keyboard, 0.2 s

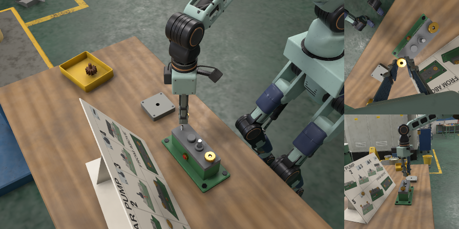R 24 705 634, 0 100 2, -3 2 -100, 27. Camera 840, -1 75 67, 100 1 0

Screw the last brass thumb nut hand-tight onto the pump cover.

> a3 f10 s8 q4 x27
